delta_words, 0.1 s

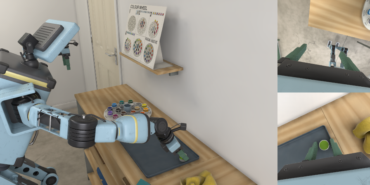R 172 684 904, 57 81 14, 24 0 -97, 42. L -494 453 1579, 0 100 0, 44 0 -90, 110. Base. Camera 717, -1 39 92, 100 4 0

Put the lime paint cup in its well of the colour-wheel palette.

R close 40 B500500500
